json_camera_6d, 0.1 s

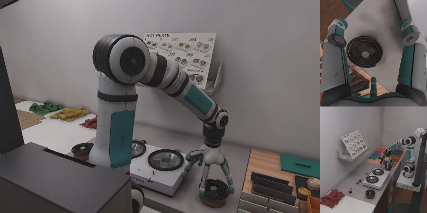R 184 274 815, -2 94 34, 44 -30 85, 158, tips 0 -95 144, 90 -29 144, 55 76 144, -55 77 144, -89 -29 144. Base. Camera 609, -1 -94 -33
{"arm": {"position": [0.184, 0.274, 0.815], "rotation": [-0.898, -0.162, 0.410, 0.441, -0.296, 0.847], "gripper": 0.158, "thumb": [0.000, -0.095, 0.144], "index": [0.090, -0.029, 0.144], "middle": [0.055, 0.076, 0.144], "ring": [-0.055, 0.077, 0.144], "little": [-0.089, -0.029, 0.144]}, "base": [0.000, 0.000, 0.000]}

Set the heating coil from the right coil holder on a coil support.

{"arm": {"position": [0.199, 0.286, 0.803], "rotation": [-0.894, -0.143, 0.424, 0.448, -0.297, 0.843], "gripper": 0.158, "thumb": [0.000, -0.095, 0.144], "index": [0.090, -0.030, 0.144], "middle": [0.056, 0.076, 0.144], "ring": [-0.056, 0.077, 0.144], "little": [-0.090, -0.029, 0.144]}, "base": [0.000, 0.000, 0.000]}
